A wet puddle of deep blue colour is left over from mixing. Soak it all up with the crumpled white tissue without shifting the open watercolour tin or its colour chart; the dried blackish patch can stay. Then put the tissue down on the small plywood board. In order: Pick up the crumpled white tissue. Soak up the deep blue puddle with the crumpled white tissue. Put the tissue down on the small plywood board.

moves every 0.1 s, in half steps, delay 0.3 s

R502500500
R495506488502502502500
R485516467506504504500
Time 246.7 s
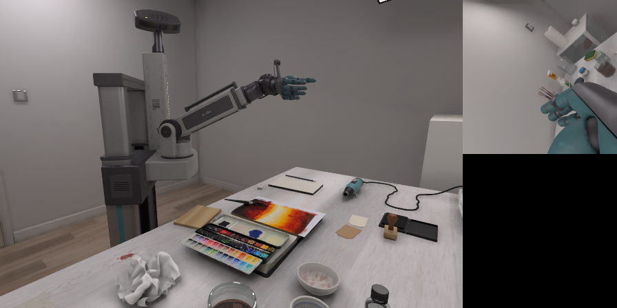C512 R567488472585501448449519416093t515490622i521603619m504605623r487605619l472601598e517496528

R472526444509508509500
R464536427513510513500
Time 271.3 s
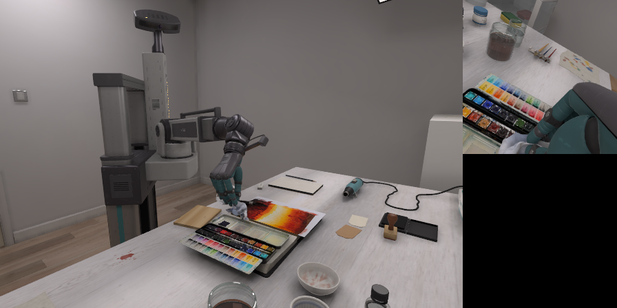C512 R503573409518598487441500419000t516541622i522553621m504549624r488547620l472550606e493526462

R483536515
R474512522
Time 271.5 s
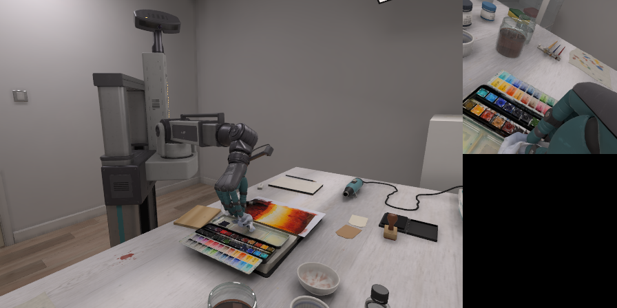C512 R506581406518597487442501419000t516541622i522553621m504549624r488547620l472550606e496531458

R474488522
R478470518
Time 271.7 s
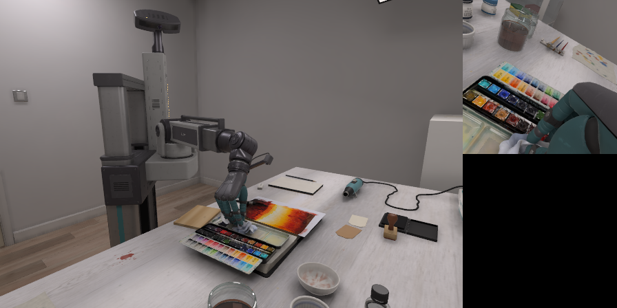C512 R505586407518597487442500419000t516541622i522553621m504549624r488547620l472550606e496536458

R483444513
R485426513
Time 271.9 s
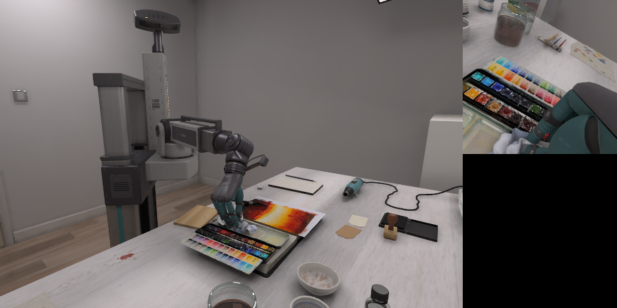C512 R502586409519597487442500419000t516541622i522553621m504549624r488547620l472550606e493538461

R476436520
R468458528500500502500
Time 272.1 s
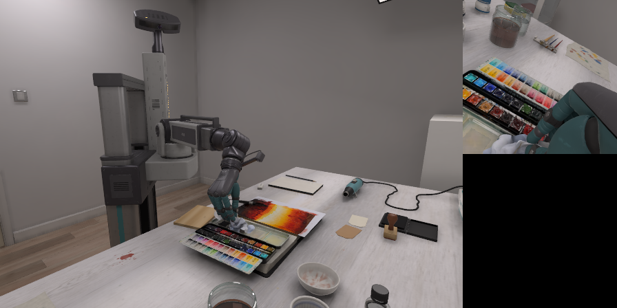C512 R500582411519597487442501419000t516541622i522553621m504549624r488547620l472550606e490536463

R476480520
hold
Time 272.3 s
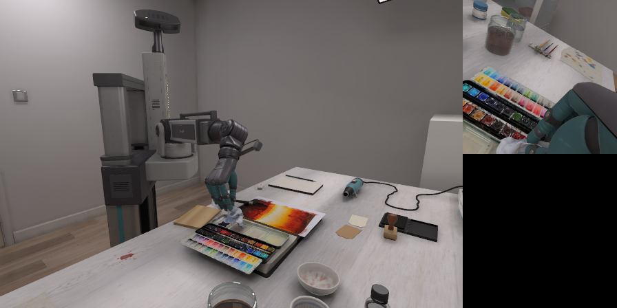C512 R498574412519597487442501419000t516541622i522553621m504549624r488547620l472550606e489529464

hold
R502500500
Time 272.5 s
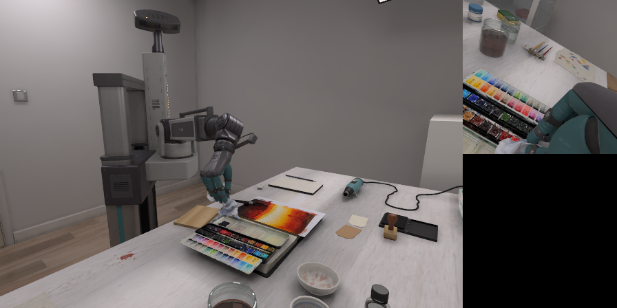C512 R494571415518597487442500419000t516541622i522553621m504549624r488547620l472550606e486525467

hold
hold
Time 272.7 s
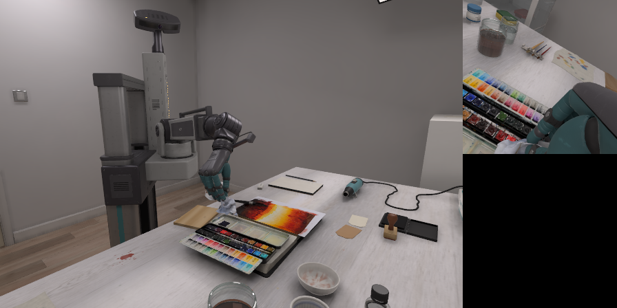C512 R494570415518597487442500419000t516541622i522553621m504549624r488547620l472550606e485525468

hold
hold
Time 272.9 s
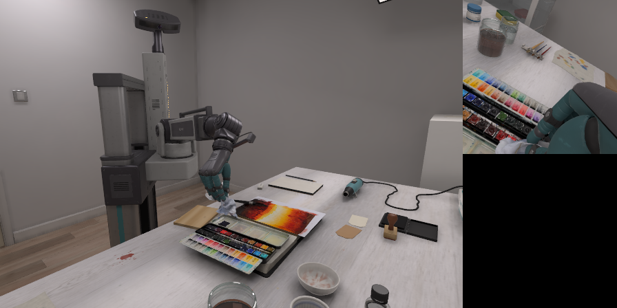C512 R494570415518598487442500419000t516541622i522553621m504549624r488547620l472550606e485525468

hold
hold
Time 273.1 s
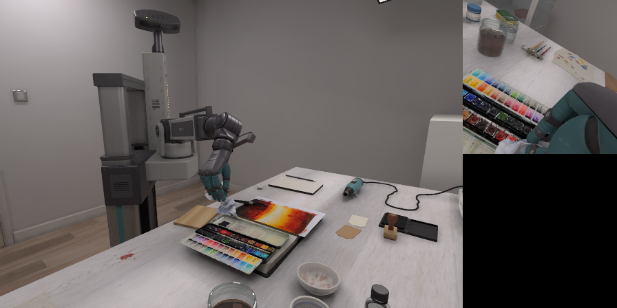C512 R494570415518598487442500419000t516541622i522553621m504549624r488547620l472550606e485525468

hold
hold
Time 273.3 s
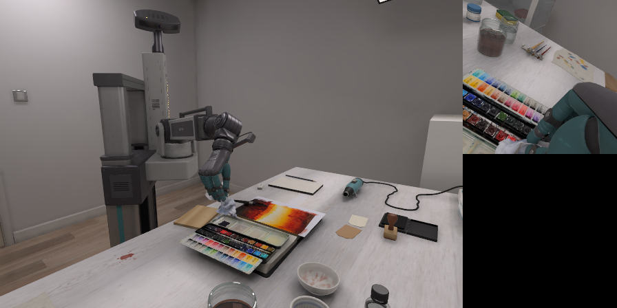C512 R494570415518598487442500419000t516541622i522553621m504549624r488547620l472550606e485525468

hold
hold
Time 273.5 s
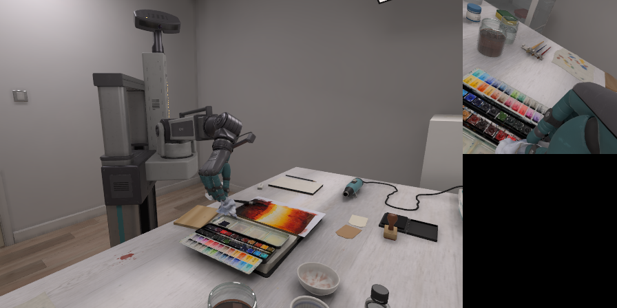C512 R494570415518598487442500419000t516541622i522553621m504549624r488547620l472550606e485525468

hold
hold
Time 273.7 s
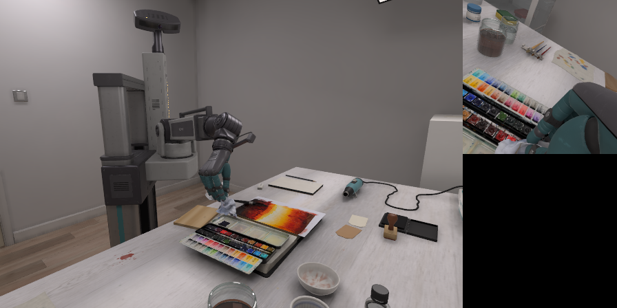C512 R494570415518598487442500419000t516541622i522553621m504549624r488547620l472550606e485525468

hold
hold
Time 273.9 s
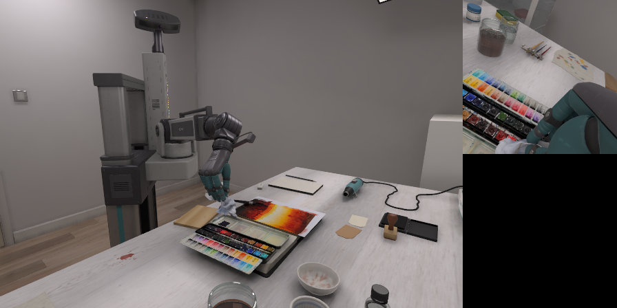C512 R494570415518598487442500419000t516541622i522553621m504549624r488547620l472550606e485525468

hold
hold
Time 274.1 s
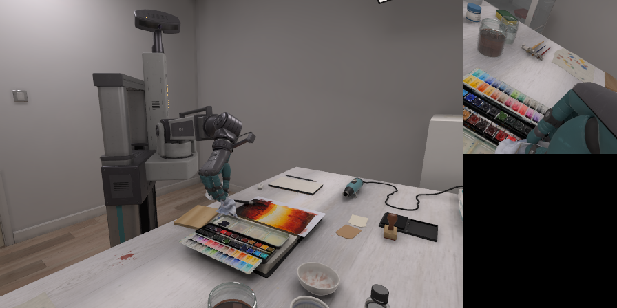C512 R494570415518598487442500419000t516541622i522553621m504549624r488547620l472550606e485525468

hold
hold
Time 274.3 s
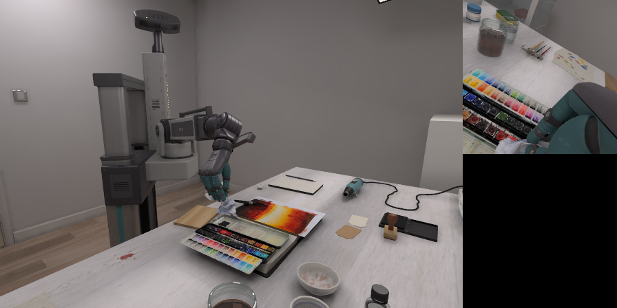C512 R494570415518598487442500419000t516541622i522553621m504549624r488547620l472550606e485525468

hold
R493500510498516500500
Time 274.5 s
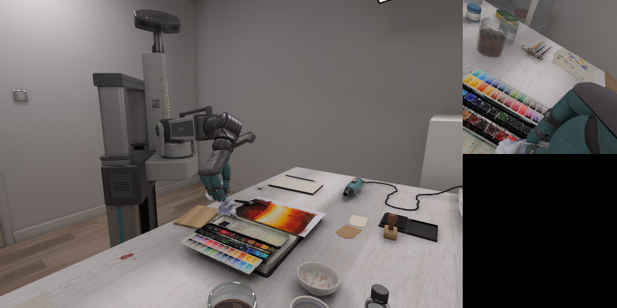C512 R494570415518598487442500419000t516541622i522553621m504549624r488547620l472550606e485525468

R485500517496532498500
R482500521494538498500
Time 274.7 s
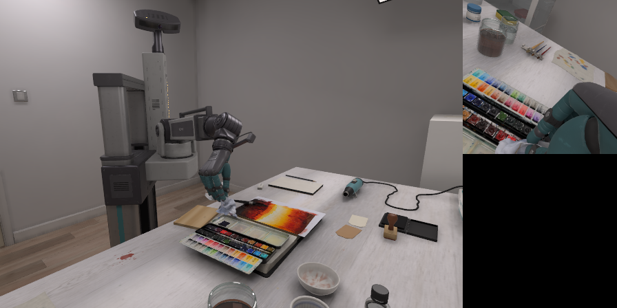C512 R494570415518598487442500419000t516541622i522553621m504549624r488547620l472550606e485525468

R480500519496540500500
R480500519496540500500
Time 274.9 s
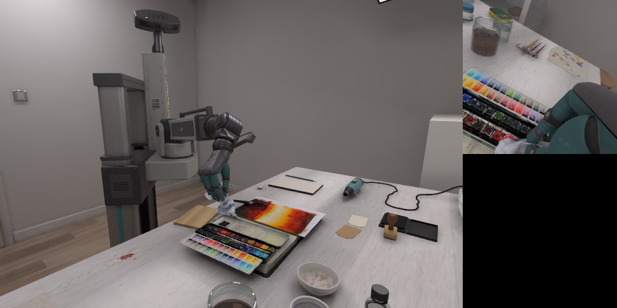C512 R492570416517597485435500424000t516541622i522553621m504549624r488547620l472550606e485525468

R482500519496540500500
R482500519496538500500
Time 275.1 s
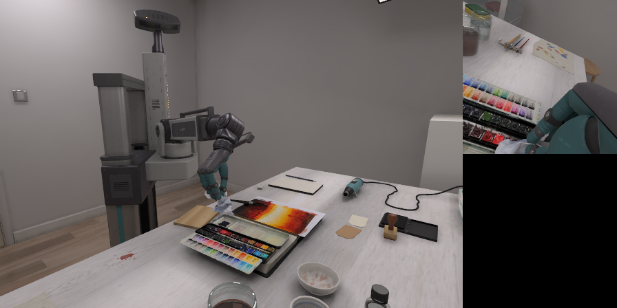C512 R490570418516597480425499434000t516541622i522553621m504549624r488547620l472550606e486526470

R482500519498538500500
R482502519498540500500
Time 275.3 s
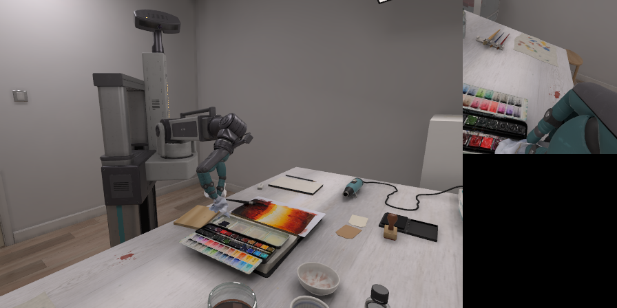C512 R488570420513596476416498445000t516541622i522553621m504549624r488547620l472550606e488526470

R482504519496540500500
R484506519496538500500
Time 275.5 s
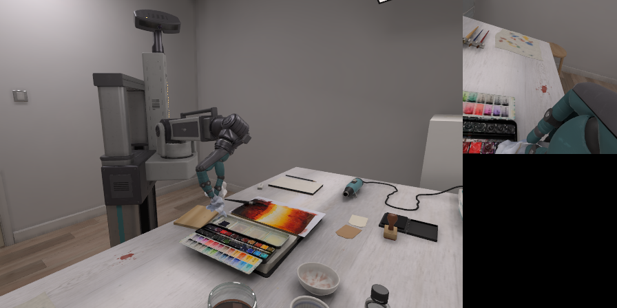C512 R486570422510596473409498458000t516541622i522553621m504549624r488547620l472550606e489526471

R484506519496538498500
R484506519496540498500
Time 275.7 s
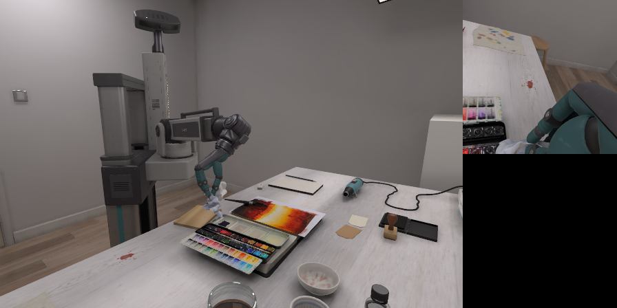C512 R483571424506595471404498472000t516541622i522554621m504549624r488547620l472550606e491526470

R484508519498540500500
R486510519498540500500
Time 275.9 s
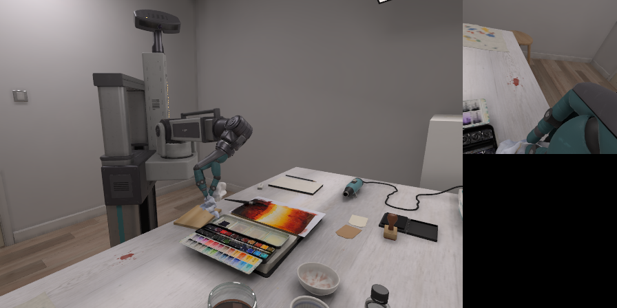C512 R481571426502595468401498486000t516541622i522554621m504549624r488547620l472550606e492527469

R486510519496538500500
R488510519496538500500
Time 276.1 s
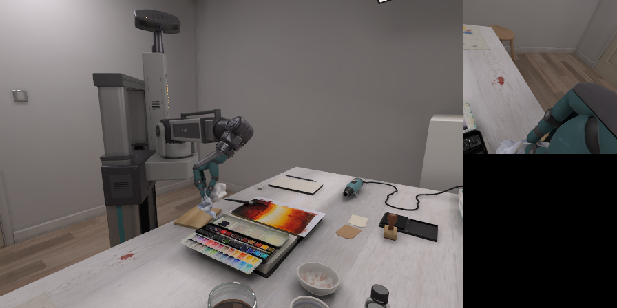C512 R479572428499594467400499500000t516541622i522554621m504549624r488547620l472550606e493528468

R486516521498534498500
R480530530500520498500
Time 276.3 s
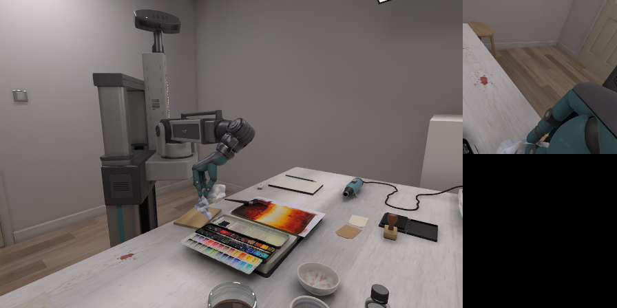C512 R477573430494594466401499515000t516541622i522554621m504549624r488547620l472550606e494529466

R475546542500508500500
R476558546
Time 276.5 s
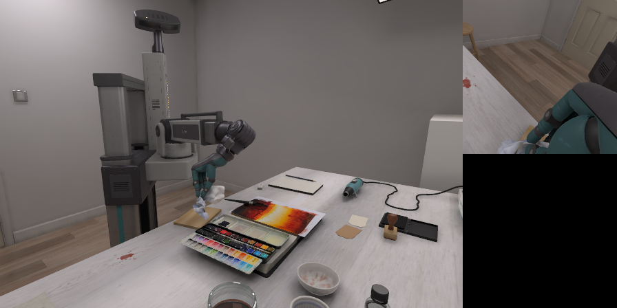C512 R476574432489593466404500528000t516541622i522554621m504549624r488547620l472550606e494530465

R483562543
R489550533
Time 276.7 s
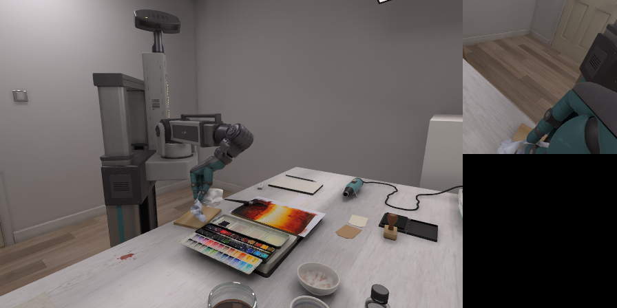C512 R473578435488593466406500534000t516541622i522554621m504549624r488547620l472550606e493532465

R494532522
R499516510
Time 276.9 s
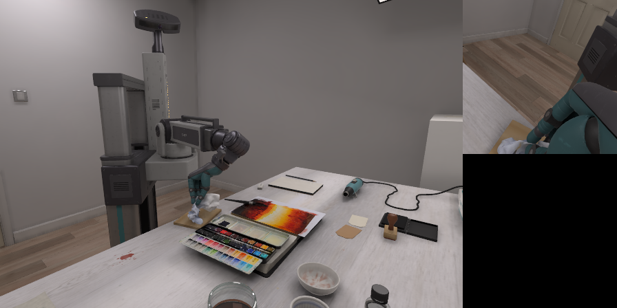C512 R470585440488593466406500534000t516541622i522554621m504549624r488547620l472550606e490537470

hold
hold
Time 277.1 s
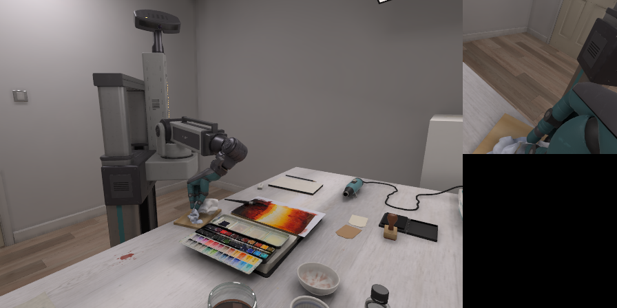C512 R469590443488593466406500534000t516541622i522554621m504549624r488547620l472550606e488542474

hold
hold
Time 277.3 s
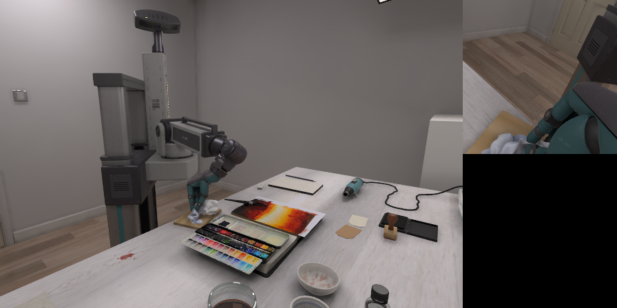C512 R469591444488593466406500534000t516541622i522554621m504549624r488547620l472550606e488544475

hold
Rt500511496i499496499m500499499r499505501l498504501
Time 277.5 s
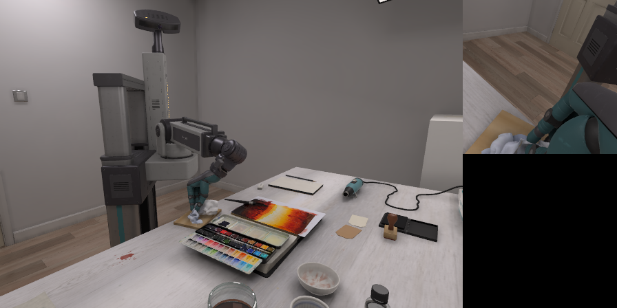C512 R469591444488593466406500534000t516541622i522554621m504549624r488547620l472550606e488544475

R502498500t499487503i501517503m499522504r498523505l495522502
Rt499460502i500540501m500544502r498546503l495542497
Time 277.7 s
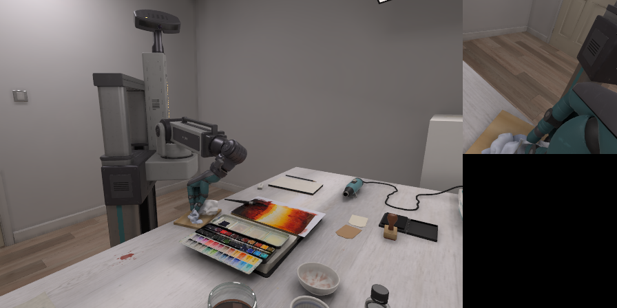C512 R469591444488593466406500534000t516541622i522554621m504549624r488547620l472550606e488544475

Rt500451500i499546498m500553498r500545500l501545492
Rt500458497m502537495r501532497
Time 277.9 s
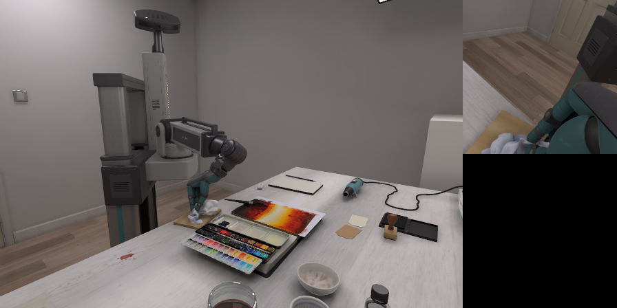C512 R469591444488593466406500534000t516542622i522554621m503550624r487550620l471552607e488543475

Rt500478496i499517496m501518496r502515497
Rt501491498r501510497l502506497
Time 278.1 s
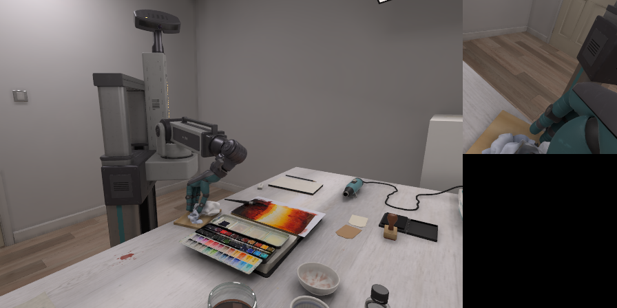C512 R469591444488593466406500534042t515521626i523578624m503578628r485578625l467578607e488543474

hold
R502498500t500499500
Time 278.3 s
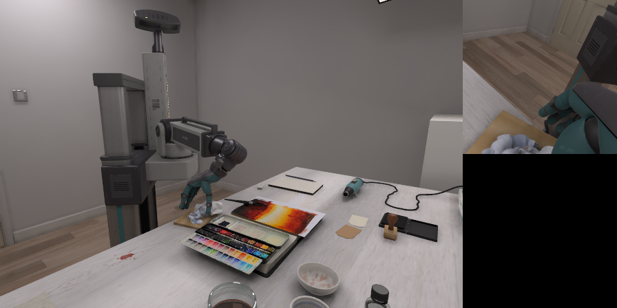C512 R469591444488593466406500534091t516495623i521600620m504602624r486598622l470598600e488543474

R502496500t499500500
R502482500
